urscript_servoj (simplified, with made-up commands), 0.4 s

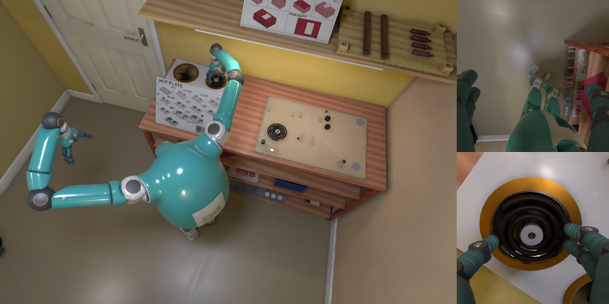R joints 92 82 -101 55 -65 78 86, 487 -592 967, 1 1 -100, 15 99 1, 79, tips 0 -50 145, 12 45 147, -12 46 147. L joints 112 91 -70 108 -60 108 -14, 358 320 1198, 0 0 -100, 47 -88 0, 126, tips 0 75 145, 12 -74 147, -12 -74 147. Torso joints 481. Base. Camera -512 188 2313, 34 -32 -89, -64 -77 3
right: servoj([1.6010, 1.4354, -1.7572, 0.9587, -1.1306, 1.3529, 1.5054])
right: rq_move(96)
right: set_thumb([0.000, -0.050, 0.145])
right: set_index([0.012, 0.045, 0.147])
right: set_middle([-0.012, 0.046, 0.147])
left: servoj([1.9590, 1.5936, -1.2167, 1.8921, -1.0551, 1.8924, -0.2474])
left: rq_move(0)
left: set_thumb([0.000, 0.075, 0.145])
left: set_index([0.012, -0.074, 0.147])
left: set_middle([-0.012, -0.074, 0.147])
set_torso([0.481])
set_base([0.000, 0.000, 0.0000])

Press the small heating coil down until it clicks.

right: servoj([1.5914, 1.4320, -1.7567, 0.9578, -1.1283, 1.3441, 1.5042])
right: rq_move(112)
right: set_thumb([0.000, -0.045, 0.145])
right: set_index([0.012, 0.043, 0.147])
right: set_middle([-0.012, 0.043, 0.147])
